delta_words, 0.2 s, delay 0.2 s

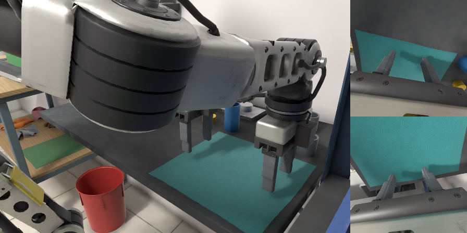R 173 299 393, 0 100 0, 70 0 72, 60. L 38 298 527, 0 100 0, 70 0 72, 60. Base. Camera 335, -2 41 91, 100 4 0

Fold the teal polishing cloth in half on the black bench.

R down 14 close 20 L right 1 down 15 close 20 B500500500
